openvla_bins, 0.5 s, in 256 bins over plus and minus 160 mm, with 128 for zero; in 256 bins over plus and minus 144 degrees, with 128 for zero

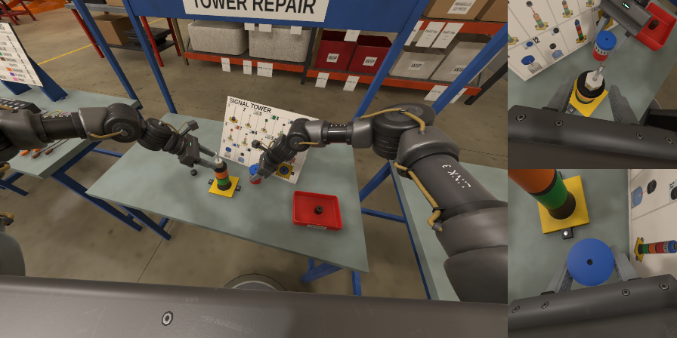R 6 18 741, -48 44 76, 26 -76 60, 56. L -157 -35 641, 65 32 69, 27 75 -60, 55. Base. Camera 665, 0 -62 -78

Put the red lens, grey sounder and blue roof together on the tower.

110 80 64 128 128 128 106 74 127 114 124 114 125 128 128 128 128
